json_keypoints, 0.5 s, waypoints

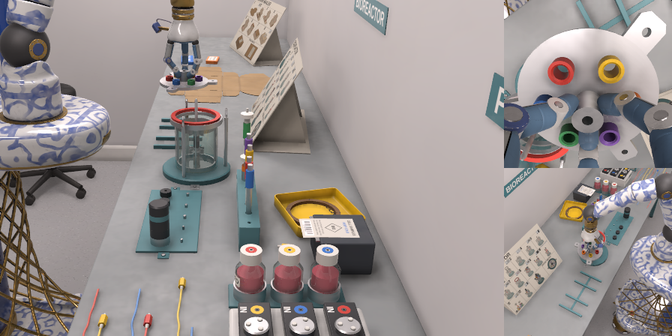R 387 257 246, 0 0 -100, 80 60 0, 18, tips 0 -17 146, 15 9 146, -14 9 146. Base. Camera 705 -1297 668, -7 91 -41, 100 9 3
{"arm": {"points": [386.7, 256.3, 366.2, 371.6, 245.2, 246.2, 402.2, 268.2, 246.3], "thumb": [0.0, -17.2, 146.3], "index": [15.2, 8.8, 146.5], "middle": [-14.2, 8.9, 146.3]}, "base": [0.0, 0.0, 0.000]}

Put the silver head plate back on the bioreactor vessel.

{"arm": {"points": [436.3, 153.2, 384.2, 427.0, 145.5, 264.3, 446.0, 160.0, 264.2], "thumb": [0.0, 5.7, 133.4], "index": [-12.5, -8.1, 125.6], "middle": [12.5, -8.1, 126.3]}, "base": [0.2, 0.0, 0.000]}
